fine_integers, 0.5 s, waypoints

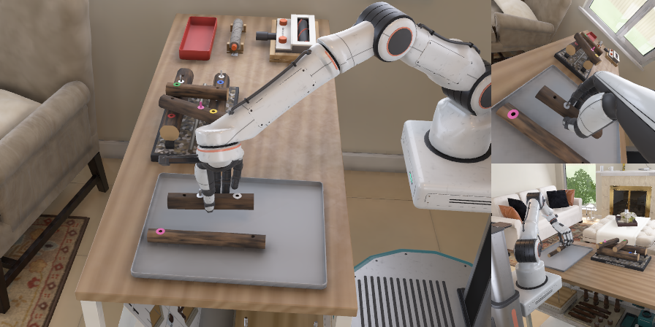R 678 223 87, 0 -1 -100, 13 -99 1, 32, tips 23 40 176, 29 94 178, 5 93 178, -18 91 172, -39 93 155. Base. Camera 516 1390 1072, 5 -80 -60, -100 -8 2
67843,22279,8672,31281,2051,1,3224,2264,4027,17611,2913,9420,17781,533,9343,17755,-1754,9116,17223,-3924,9264,15500,0,0,0

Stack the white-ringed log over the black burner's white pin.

69109,15907,19741,31226,2580,-58,1738,2460,7415,16403,2862,7385,17177,597,8220,17364,-1705,8758,17144,-3919,9255,15501,-2,0,1
